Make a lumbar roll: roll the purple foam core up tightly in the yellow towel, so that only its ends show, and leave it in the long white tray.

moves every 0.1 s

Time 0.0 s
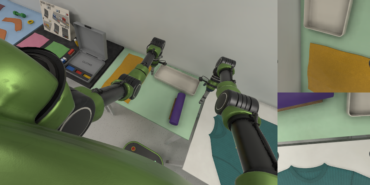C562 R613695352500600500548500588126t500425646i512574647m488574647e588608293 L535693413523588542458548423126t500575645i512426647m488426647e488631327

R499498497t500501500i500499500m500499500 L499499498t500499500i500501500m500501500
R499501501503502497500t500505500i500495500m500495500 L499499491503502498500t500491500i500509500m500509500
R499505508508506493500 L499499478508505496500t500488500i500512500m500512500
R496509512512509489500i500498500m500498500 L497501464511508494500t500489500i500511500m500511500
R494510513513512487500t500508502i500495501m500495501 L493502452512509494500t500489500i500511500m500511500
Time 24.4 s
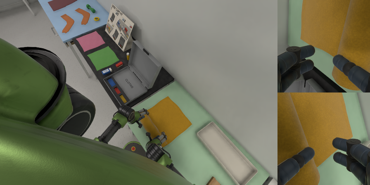C562 R537722286552563558568429516026t500478645i512521646m488521646e577650196 L511720321568563537451577459025t500522645i512479646m488479646e436647240

R491516495519503499500 L483504486503499489500
R494518496517503501500 L484507488501499492500
R497515497512502502500 L489506492
hold
L498501498
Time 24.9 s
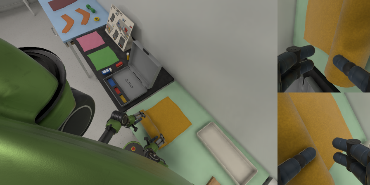C562 R535727285554551567569428499023t500481645i512521646m488521646e580650202 L506721318573556539459581459025t500522645i512479646m488479646e438644231

hold
Rt500497501
Rt500496501
hold
Rt500495501
R508500504t500495502 L505500504
R519500511t500494502 L512499509
R529500518t500494502 L518498512
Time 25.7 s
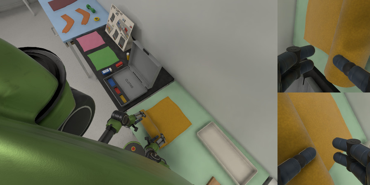C562 R537727286554551567569428499023t500480645i512521646m488521646e581650200 L507721319573556539459581459025t500522645i512479646m488479646e438644233

R534500522t500494502 L519498512
R536501523 L518500511
R537500523t500494501 L516503510
R537500522t500494501 L514509509
R537501522 L512516508
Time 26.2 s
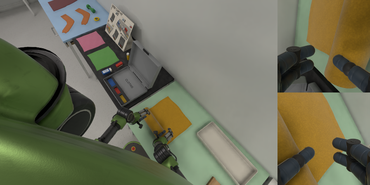C562 R551727295553551567570428500026t500478646i512521646m488521646e572649190 L515722323573557539458581459025t500522645i512479646m488479646e437647240

R536501522 L517517512
R536502522 L526513517
R535504521 L533506521
R534506521t500498500 L534500522
R529498517 L533498521t500502501
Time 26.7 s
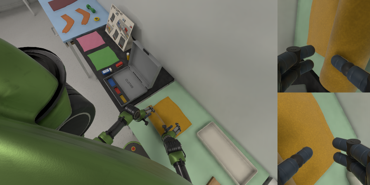C562 R565727304553552567570429500028t500476647i512521646m488521646e560650189 L525726330573556539459581459022t500519644i512479646m488479646e442652251

R522485513t500500499 L533498521
R507478503 L534499521t500505502
R487479492t500501499 L534500521
R469488480t500502499 L534500521t500506502
R458495473t500503500 L534500522t500506502
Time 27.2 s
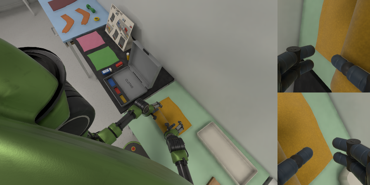C562 R565721304554551567569428500027t500476645i512521646m488521646e560649187 L539725338573556539459581459023t500520645i512479646m488479646e450655263

R464504477 L535501522
R479514486 L535501522
R501519501 L535502522t500505501
R519517513 L534502522
R530510519 L532503521t500503500
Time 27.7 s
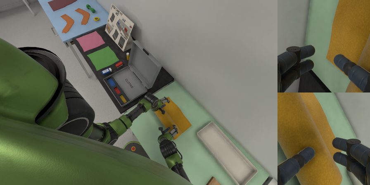C562 R559726300554551567569428500025t500479646i512521646m488521646e565649188 L554726348573557539458581459028t500524647i512479646m488479646e461655276

R533502520 L531504520
R533497520t500499500 L527498518t500500499
R533497520 L522489515
R534498520t500496501 L509482509499501499500t500499499
R535499521 L492480501497501498500
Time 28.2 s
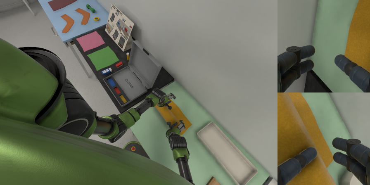C562 R573725309553551567569428499022t500481645i512521646m488521646e555651191 L565723355573557538458581459028t500524646i512479646m488479646e471654284

R535500520t500495501 L473485491496500497500t500498500
R535500521t500495501 L456492481496500497500t500498500
R534500521t500495501 L456502481496500497500
R535500521t500495501 L467512488497500497500
R535500521 L488517501497500497500
